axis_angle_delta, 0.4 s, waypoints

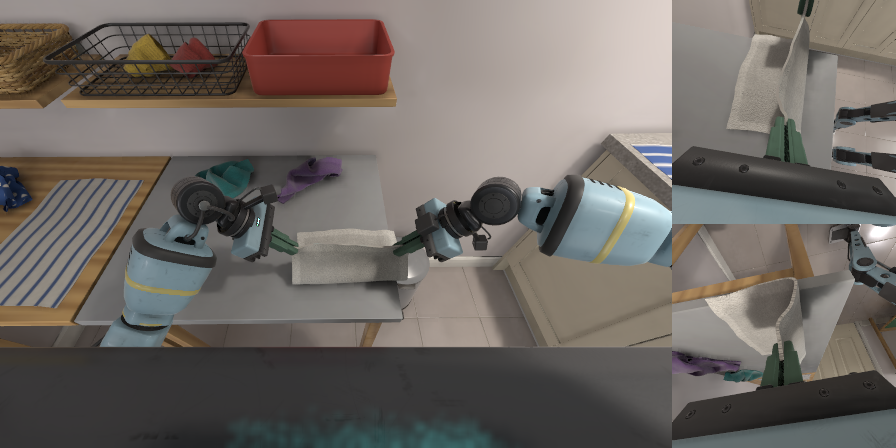R 437 -139 99, 4 61 -79, -100 -2 -7, 3. L 434 96 109, 6 -62 -78, -100 -1 -7, 3. Base. Head 0 52. Camera 131 0 581, 62 0 -79, 0 -100 0

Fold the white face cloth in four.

right position: 3.5 0.0 -1.1; rotation: -0.04 1.00 -0.02 10.5; gripper: 0.2
left position: 3.8 0.0 -1.0; rotation: 0.00 1.00 -0.01 10.5; gripper: 0.3
base: 0.0 0.0 0.0
head: 0.0 -0.1
